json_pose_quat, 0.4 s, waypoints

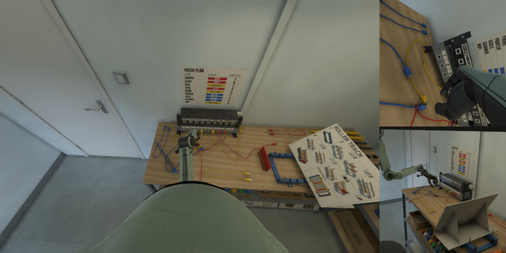R 638 -32 107, 11 -52 -85, 98 22 0, 11, tips 20 35 148, 21 78 150, 8 53 90, -13 48 79. Base. Head 2 51. Camera 106 3 944, 63 3 -78, 4 -100 0
{"arm": {"position": [0.638, -0.032, 0.107], "rotation": [0.214, 0.602, 0.750, -0.173], "gripper": 0.011, "thumb": [0.020, 0.035, 0.148], "index": [0.021, 0.078, 0.150], "middle": [0.008, 0.053, 0.090], "ring": [-0.013, 0.048, 0.079]}, "base": [0.000, 0.000, 0.000], "head": [0.042, 0.890]}

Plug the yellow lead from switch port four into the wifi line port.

{"arm": {"position": [0.634, -0.030, 0.086], "rotation": [0.213, 0.604, 0.748, -0.176], "thumb": [0.020, 0.035, 0.149], "middle": [0.008, 0.052, 0.089]}, "base": [0.000, 0.000, -0.001]}
